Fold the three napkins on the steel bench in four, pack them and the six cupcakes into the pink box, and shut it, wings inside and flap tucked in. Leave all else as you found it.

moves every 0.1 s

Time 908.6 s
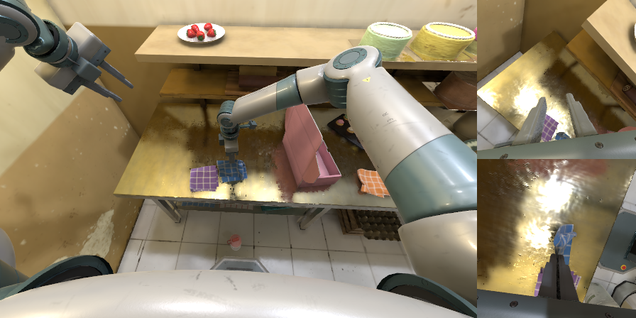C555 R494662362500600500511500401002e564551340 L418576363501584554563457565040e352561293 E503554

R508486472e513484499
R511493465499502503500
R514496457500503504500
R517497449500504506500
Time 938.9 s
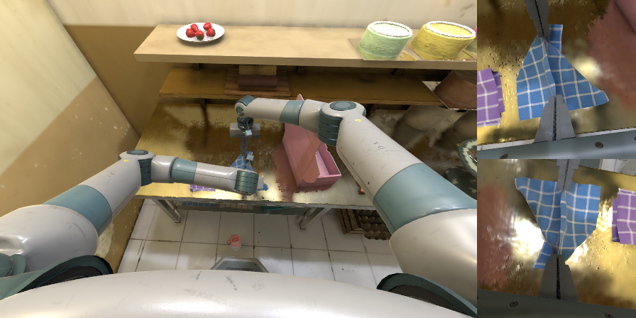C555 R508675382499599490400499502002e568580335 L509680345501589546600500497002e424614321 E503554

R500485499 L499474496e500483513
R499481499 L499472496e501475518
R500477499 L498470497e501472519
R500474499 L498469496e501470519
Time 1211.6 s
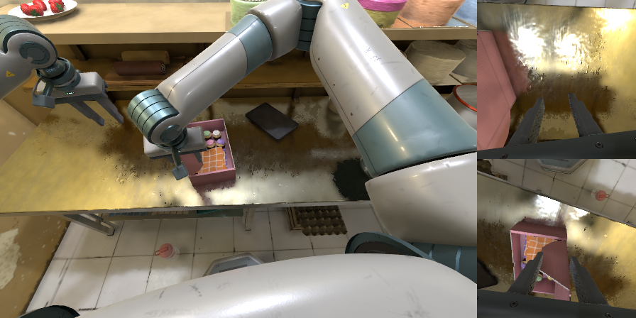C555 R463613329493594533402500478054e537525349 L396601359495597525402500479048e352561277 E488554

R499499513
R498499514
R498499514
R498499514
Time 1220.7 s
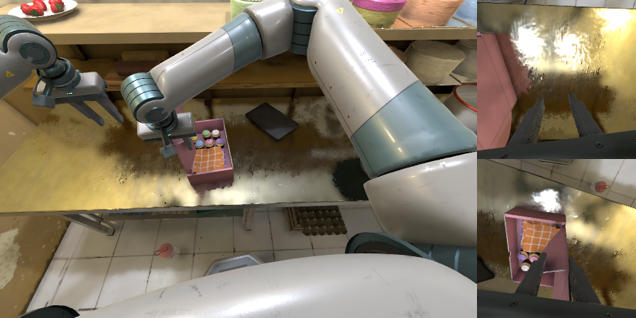C555 R455613342493594533402500481041e536526350 L396601359495597525402500479048e352561277 E488554

R498499504
R498499503500500500496
R498499503
R499499502500500501496
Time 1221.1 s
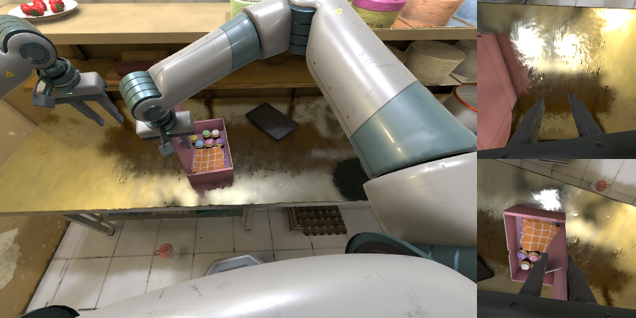C555 R455613343494594533402500481034e535526350 L396601359495597525402500479048e352561277 E488554

R500499501500500501497
hold
hold
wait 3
R501499500501499500518
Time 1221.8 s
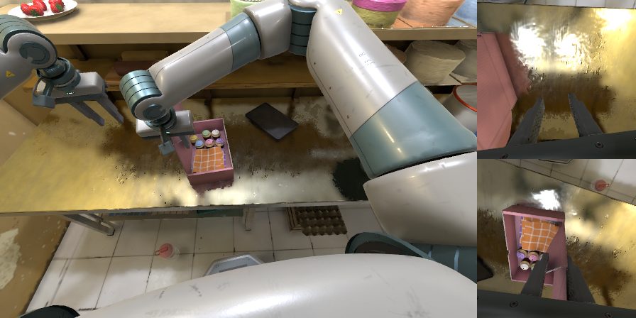C555 R454613343493594533402500481031e535527350 L396601359495597525402500479048e352561277 E488554

hold
hold
R501499499500500500500
R501499499500500500518
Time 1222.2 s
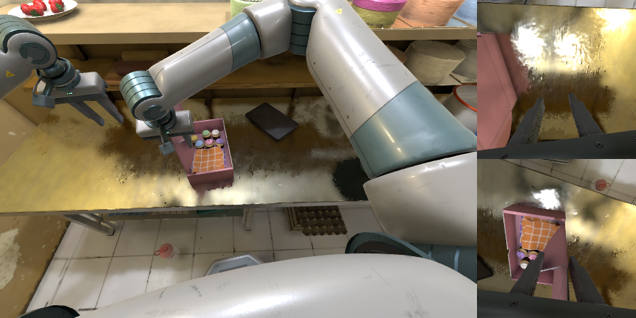C555 R454613344493594534402500480050e535526349 L396601359495597525402500479048e352561277 E488554

hold
hold
hold
R501500499500500500518
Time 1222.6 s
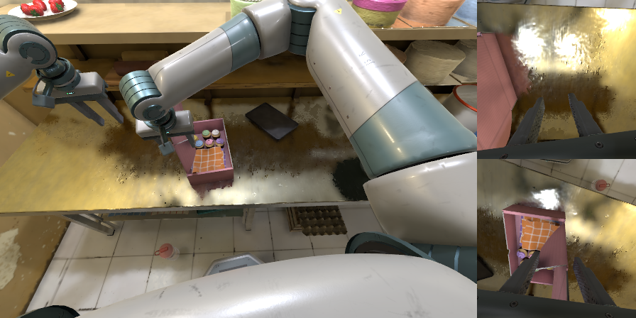C555 R454613343493594534402500481081e535526349 L396601359495597525402500479048e352561277 E488554

hold
hold
R501499499
R501499499500500500518
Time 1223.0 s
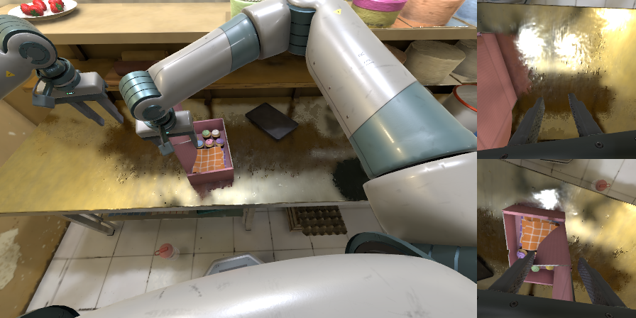C555 R454613343494594534402500481099e535527349 L396601359495597525402500479048e352561277 E488554

hold
hold
hold
R502499499500500501518
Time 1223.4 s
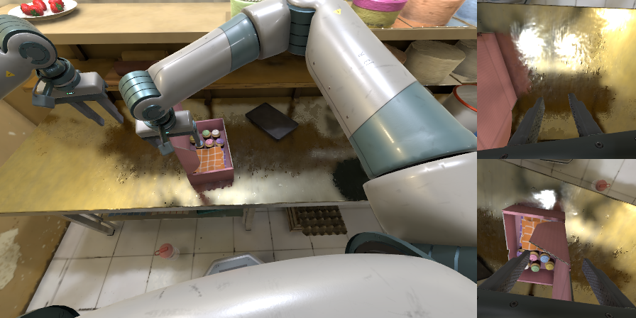C555 R454613343494594534402500481117e535527349 L396601359495597525402500479048e352561277 E488554

hold
hold
R501499499
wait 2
R503499493501500498500
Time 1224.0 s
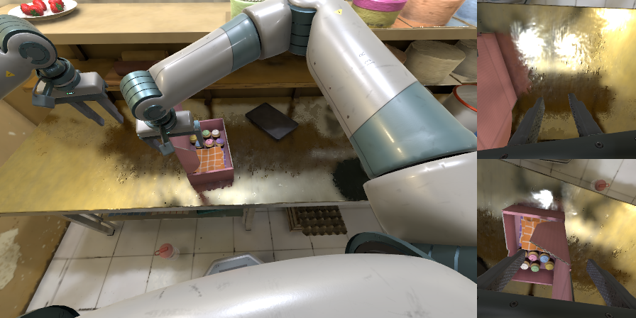C555 R454613343493594533402500481122e535527350 L396601359495597525402500479048e352561277 E488554

R505499487501500497497
R507498481501500496500
R507498478501500496496
R508498476500500497496e488494495
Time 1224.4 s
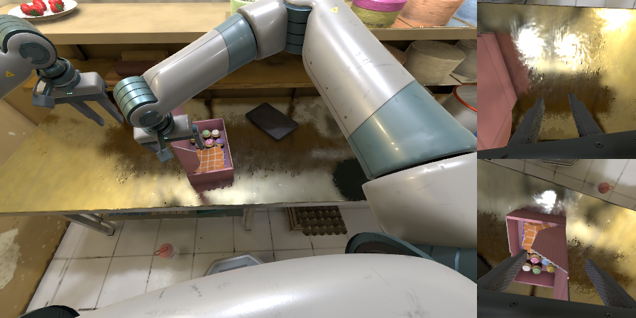C555 R456613339497594535402504481116e532525348 L396601359495597525402500479048e352561277 E488554

R508499476500500498496
R508499477
R507499477500500500496
R506499481
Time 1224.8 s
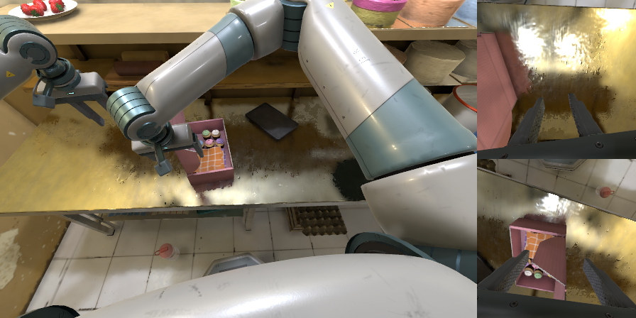C555 R458613331498594535402505481108e529524347 L396601359495597525402500479048e352561277 E488554

R505499484500500500496
R503500490
R500500494500500500496
R497500497
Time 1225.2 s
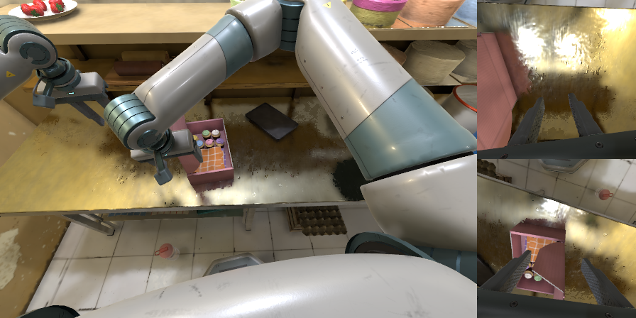C555 R459613327498594535402505481100e528524347 L396601359495597525402500479048e352561277 E488554

R495499497500500500496
R495499497
R496499498500500500496
hold
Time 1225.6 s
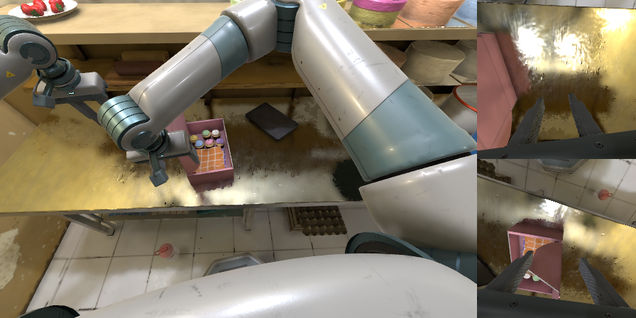C555 R457613326498594535402505481092e526524346 L396601359495597525402500479048e352561277 E488554

R500499502500500500496
R500499504
R500499508500500500496
R500499510
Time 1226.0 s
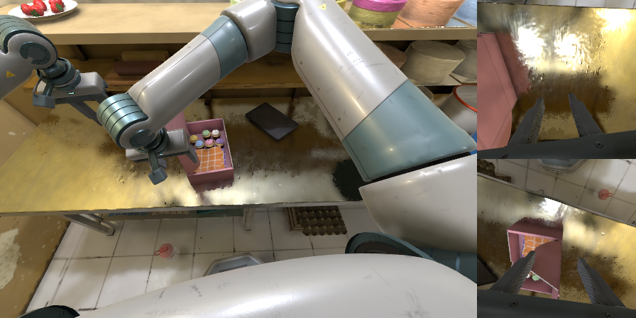C555 R456613328498594535402506481084e526524346 L396601359495597525402500479048e352561277 E488554

R500499512500500500496
R500499514
R500499515500500501496
R500499514
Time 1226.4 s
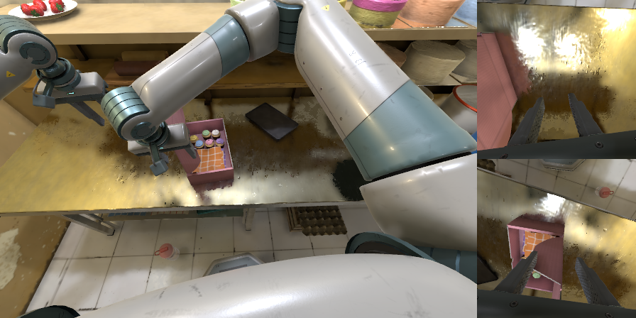C555 R456613332499594534402506481076e528525347 L396601359495597525402500479048e352561277 E488554

R500500511500500500496
hold
R501499503500500500496
hold
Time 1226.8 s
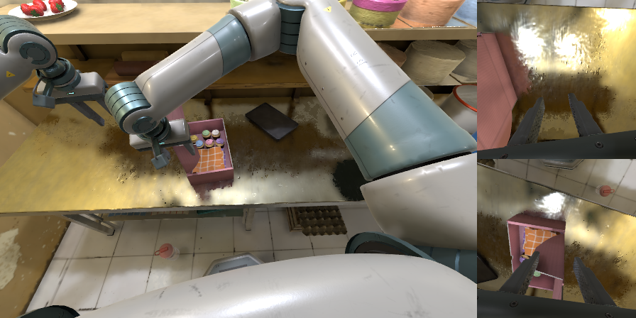C555 R455613335499594534402506481068e529525347 L396601359495597525402500479048e352561277 E488554

R501499500501500501496
R501499499
hold
hold
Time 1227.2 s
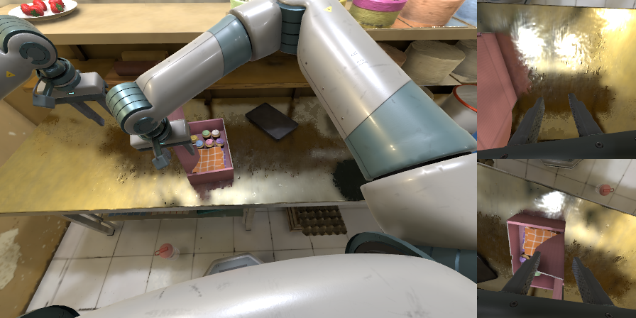C555 R455613335498594535402505481064e530525348 L396601359495597525402500479048e352561277 E488554

hold
R502499502500500500496
R503499505
R503499508500500500496
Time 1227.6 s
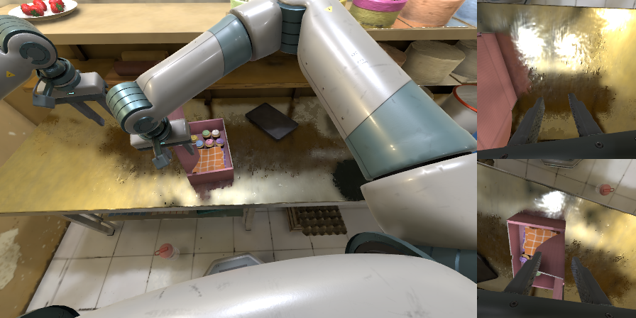C555 R456613336498594535402505481060e530525348 L396601359495597525402500479048e352561277 E488554

R503499509
R501499509500499500496
R500499508e502499500
R498499508500500500496
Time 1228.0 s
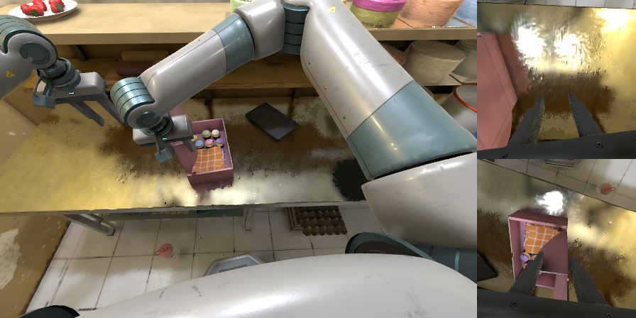C555 R456613339498594534402505480052e532525348 L396601359495597525402500479048e352561277 E488554

R498499508
R497499508500500500496
R496499507
R496499506500500500496
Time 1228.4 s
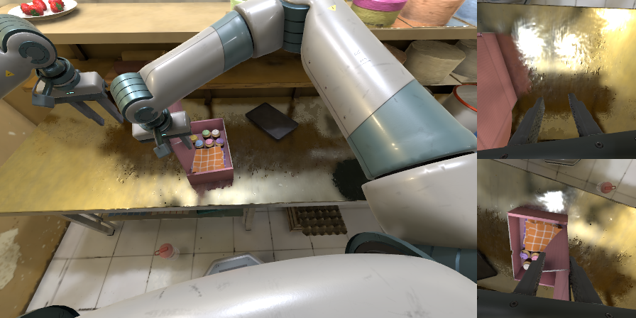C555 R454613342499594534402506481044e532525348 L396601359495597525402500479048e352561277 E488554

R495499505
R496499504501500501496
R497499503
R498499502501500501496
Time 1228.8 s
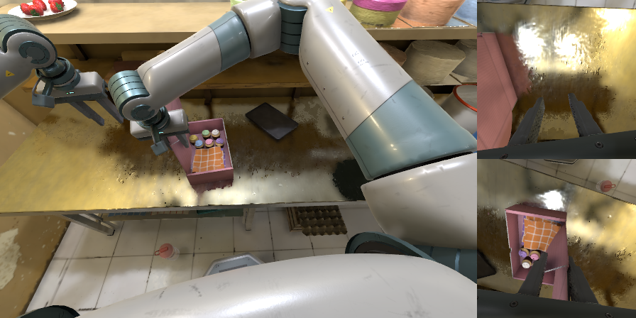C555 R453613344498594535402505481036e531525348 L396601359495597525402500479048e352561277 E488554

R498500501500500500500
R498500501500500500496
R498500501
R499499501500500500496
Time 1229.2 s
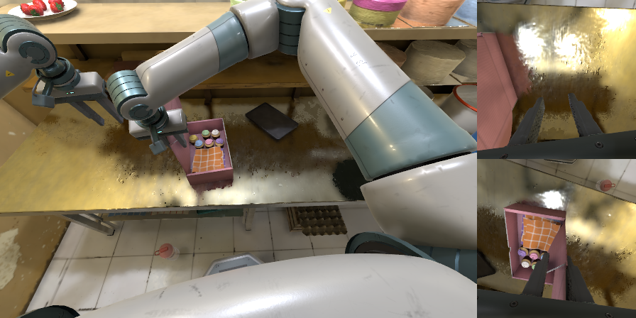C555 R452613344498594534402505481029e530526348 L396601359495597525402500479048e352561277 E488554

hold
R501499500500500500496
hold
R501499499501500500496
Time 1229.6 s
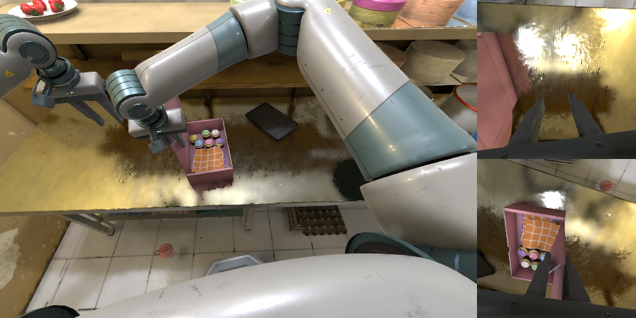C555 R451613344499594534402506481023e530526348 L396601359495597525402500479048e352561277 E488554

hold
R501499499500499500496
hold
R501499499500500501497
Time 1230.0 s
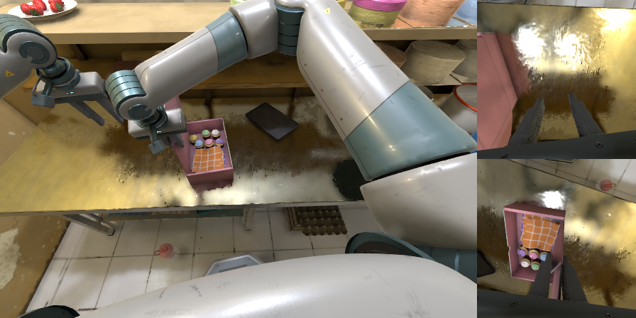C555 R451613344498594534402506480017e530526348 L396601359495597525402500479048e352561277 E488554

hold
hold
hold
R504499500500500500511
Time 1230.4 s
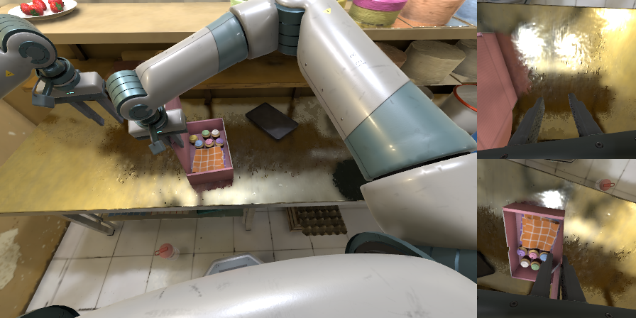C555 R451613344498594535402505481016e530526348 L396601359495597525402500479048e352561277 E488554

R506499501500500500523
R508499502
R509498502500499500511
R509498501
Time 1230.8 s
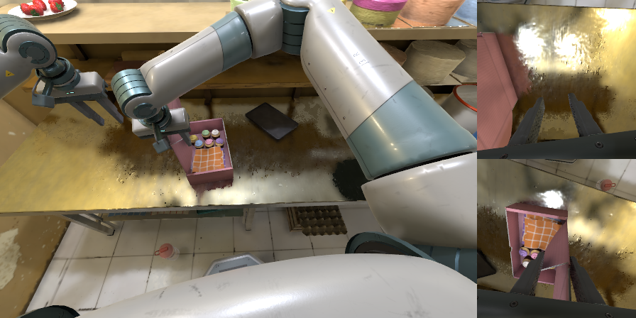C555 R453613345498594534402505481049e532526348 L396601359495597525402500479048e352561277 E488554

R508498501500500500511
R508499501
R508499502500500500511
R509499502
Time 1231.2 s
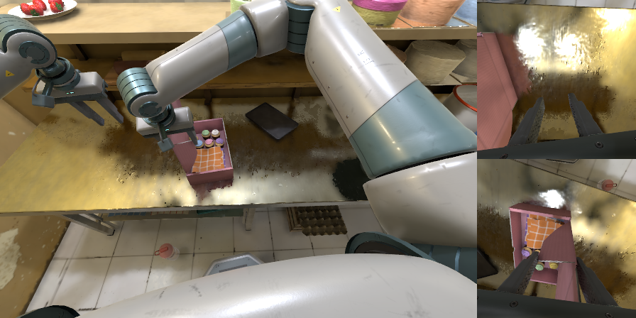C555 R456613346498594534402505481071e534526349 L396601359495597525402500479048e352561277 E488554

R509499501500500500512
R509499501
R508499501
hold
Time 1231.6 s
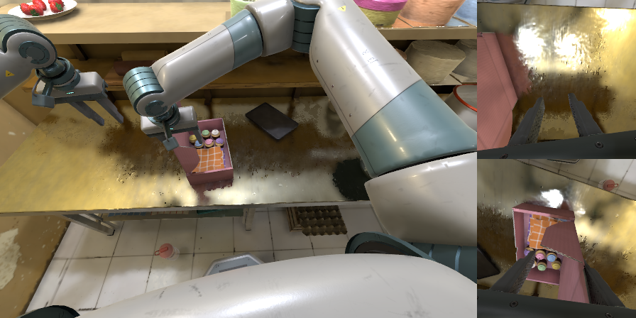C555 R458613347498594534402505481083e537525349 L396601359495597525402500479048e352561277 E488554

hold
hold
hold
hold
R497499499500500500494
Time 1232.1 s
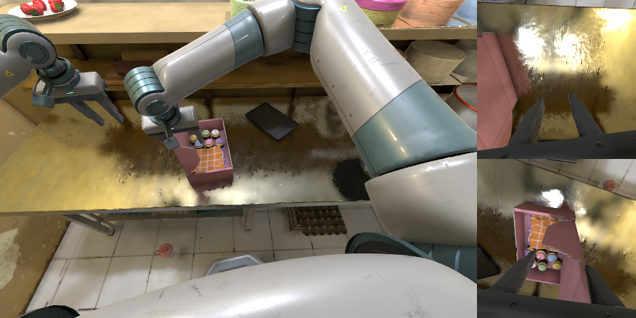C555 R458613347498594534402505481083e537525350 L396601359495597525402500479048e352561277 E488554

R493499498
R489499497500500501494
R487500497500500501494
R487500497500500501494e487501497
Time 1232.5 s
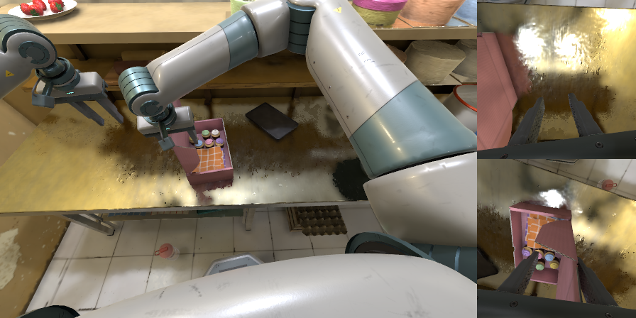C555 R455613346498594534402505481071e534526349 L396601359495597525402500479048e352561277 E488554

R487500497500499501494
R488499498500500501494
R488499498500500501494
R492499498500500501494
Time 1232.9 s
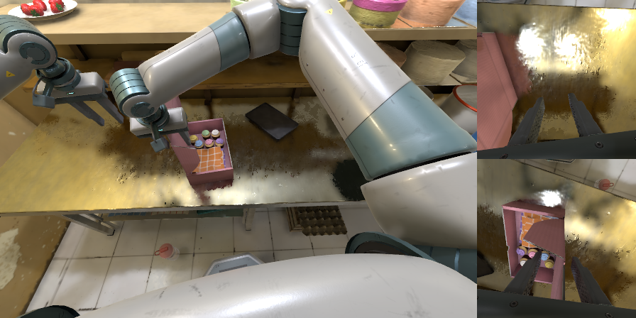C555 R450613346497594534402504481059e530526348 L396601359495597525402500479048e352561277 E488554

R496499498500500501494
R500499499500500500494
R502499499501500500494
R502499499501500500494
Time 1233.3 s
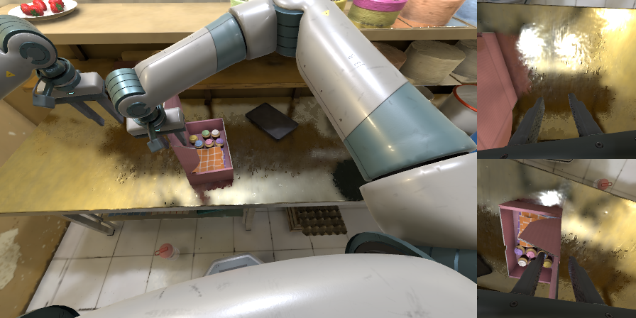C555 R449613346497594534402504481047e529527348 L396601359495597525402500479048e352561277 E488554

R501499499500500500494
R501499499500500500494
R501499499500500500494
R502499499500500500494
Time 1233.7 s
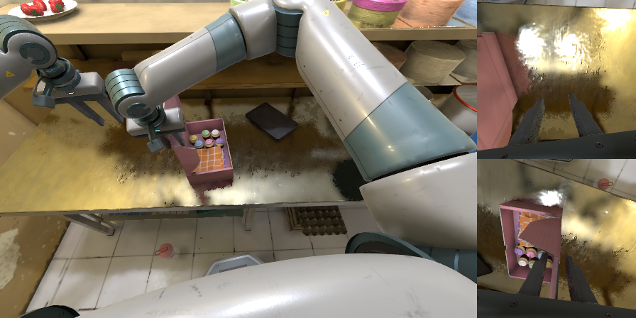C555 R449613346497594534402504481035e529527348 L396601359495597525402500479048e352561277 E488554

R501499499500500500494
R501499499500500500494
R501499499500500501494
R501499499500500501494
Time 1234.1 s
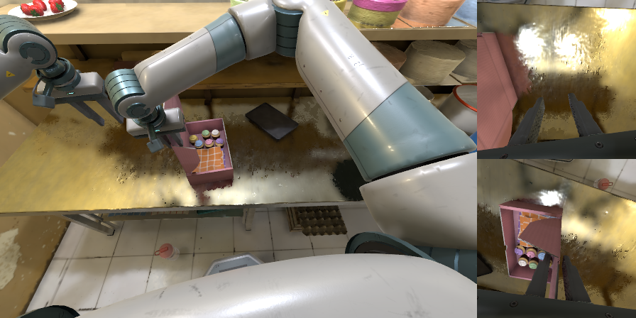C555 R449613345497594534402504481023e529527348 L396601359495597525402500479048e352561277 E488554

R502499499500500500494
R502499499500500500494
R502499499500500500494
R501499499500500500495
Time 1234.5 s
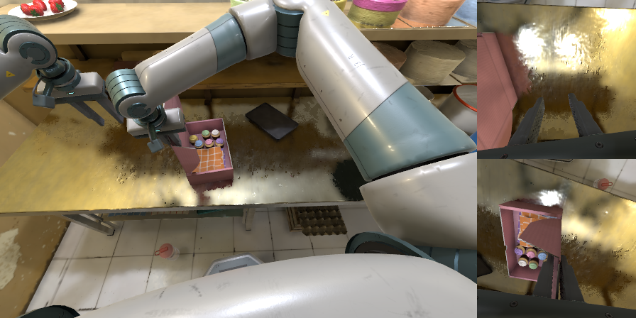C555 R449613345497594534402504481011e529527348 L396601359495597525402500479048e352561277 E488554

hold
R501499499500500500497
hold
R502499500500500500497
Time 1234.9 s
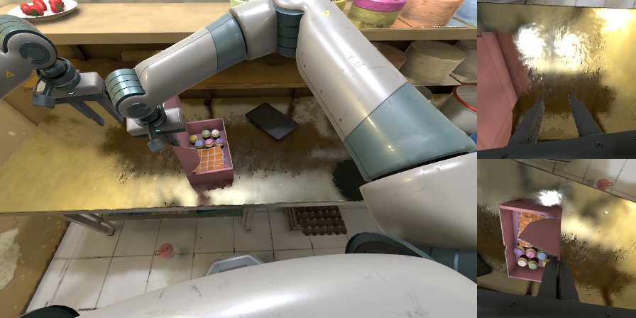C555 R449613345497594534402503480003e530527348 L396601359495597525402500479048e352561277 E488554

hold
hold
R501499499500500500504
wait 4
R502499498 L504500504500500500503
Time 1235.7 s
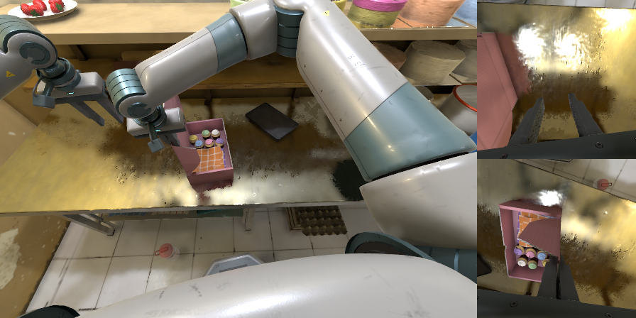C555 R449613345496594534402503480003e530527348 L396601359495597525402500479049e352561277 E488554

R502499496 L508502509
R503499494 L512503516501500500500
R503499492 L515504520
R503499491 L517505524
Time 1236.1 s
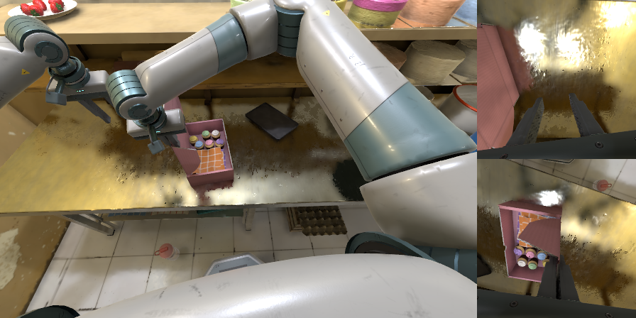C555 R450613344496594534402503480003e530527348 L400603365495597526402500479051e355562281 E488554

R503499490 L519506526501501499500
R503499489 L520507529501501499503
R504499488 L521507530
R504499488501501500500 L522508532502500500500
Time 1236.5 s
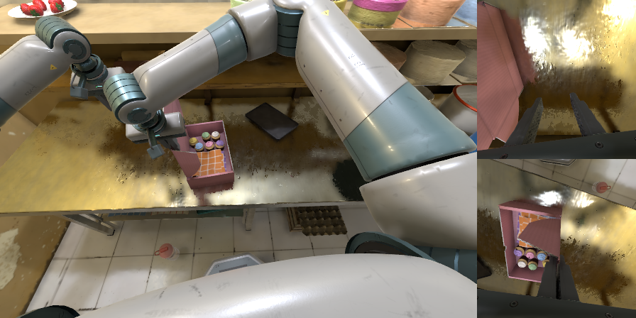C555 R450613340496594533402503480003e529526348 L406606375496596526402502479054e361563289 E488554

R504499488 L523507532502500500500
R503499488 L522507532
R503499488 L522507531502501499500
R503499489 L520507530
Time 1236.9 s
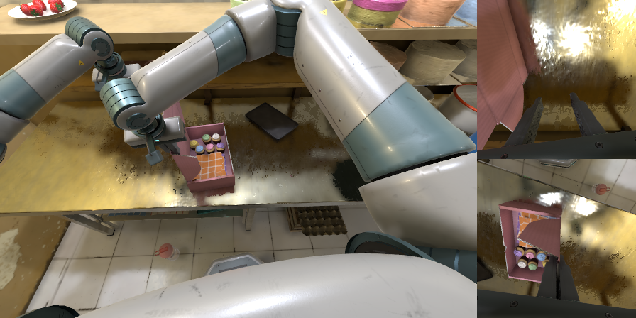C555 R451613337496594534402503480003e528526347 L413609386497596527402502480054e369564298 E488554

R503499490 L519506528502501500503
R503499491 L517505525502500500500
R503499492 L516504521
R502499494e497497498 L512503516
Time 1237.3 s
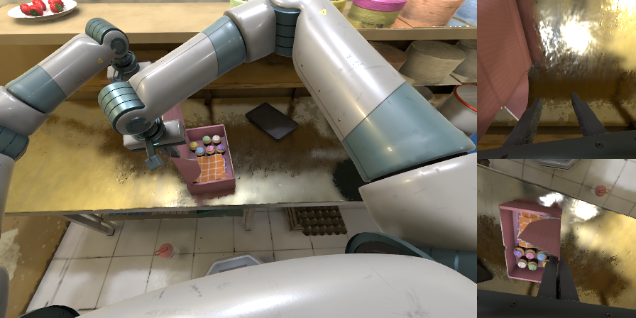C555 R451613334496594533402503480003e527526347 L418611395497596529402503480057e376565304 E488554

R502499495 L510502512
L506500507
hold
hold
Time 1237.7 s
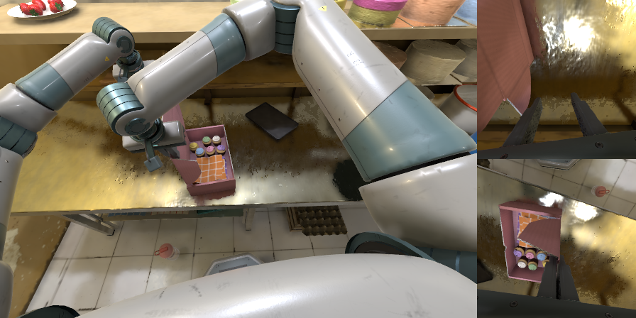C555 R452613333496594533402503480003e527525346 L420611398497596529402503480057e379565307 E488554

hold
L507500503
L512501507
L518502510
L519502509
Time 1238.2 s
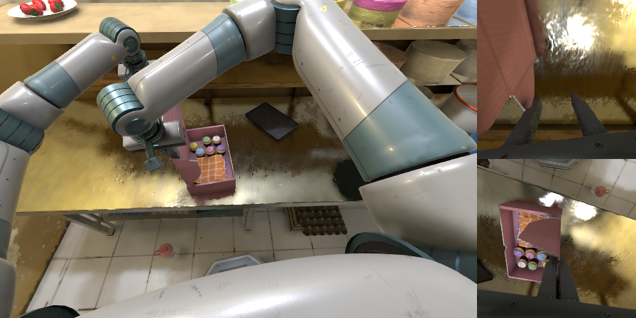C555 R452613333496594533402503480003e527525346 L423612400497596529402503480057e381565309 E488554

L518501506
R501499499 L516499503
L514498501
L513498500
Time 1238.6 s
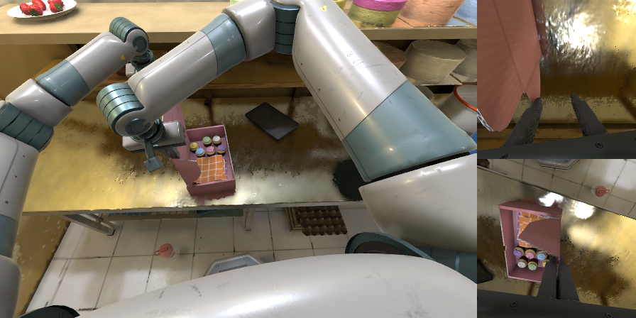C555 R452613333497594534402503481003e527525346 L428612402497596529402503480057e385565311 E488554

L514498500
L515498499
L516498498
L517498496499501499500
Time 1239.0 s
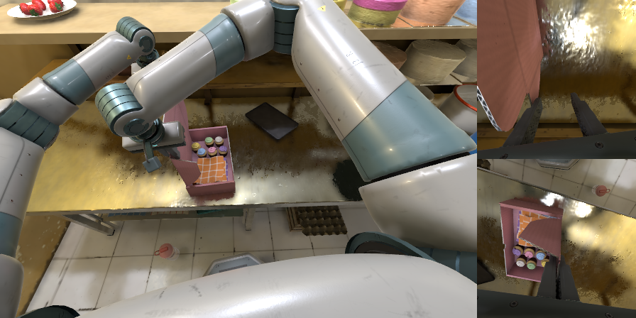C555 R452613333497594534402504482004e526525346 L432612402497596529402503480057e387565313 E488554

L518498494498501499500
R500499499501498501504 L518498492496501499500
L517498491496501499500
R500499500501498501504 L516498489496501499500
